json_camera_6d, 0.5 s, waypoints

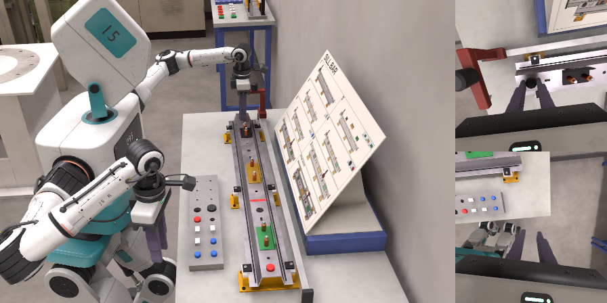R -157 228 1062, 3 84 55, -17 54 -82, 31. L 60 -145 1833, 3 84 55, 6 55 -84, 29. Base. Camera 982, -3 -84 -55
{"right": {"position": [-0.157, 0.228, 1.062], "rotation": [0.985, 0.070, -0.160, -0.173, 0.544, -0.821], "gripper": 0.031}, "left": {"position": [0.060, -0.145, 1.833], "rotation": [0.998, -0.059, 0.031, 0.058, 0.546, -0.836], "gripper": 0.029}, "base": [0.000, 0.000, 0.000]}

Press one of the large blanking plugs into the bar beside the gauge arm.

{"right": {"position": [-0.156, 0.227, 1.063], "rotation": [0.986, 0.068, -0.153, -0.165, 0.545, -0.822], "gripper": 0.031}, "left": {"position": [0.062, -0.150, 1.830], "rotation": [0.998, -0.060, 0.031, 0.058, 0.547, -0.835], "gripper": 0.019}, "base": [0.000, 0.000, 0.000]}
